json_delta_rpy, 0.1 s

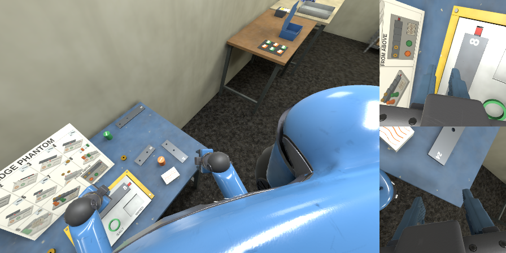R 328 -214 124, 48 0 -88, 80 -40 44, 61. L 398 217 123, 48 0 -88, -80 -42 -44, 24. Base. Head -29 56. Camera 93 -31 833, 49 -27 -83, -48 -88 0

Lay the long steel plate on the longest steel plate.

{"base": {"forward": 10.4, "left": -4.6, "turn_left": -3.4}}
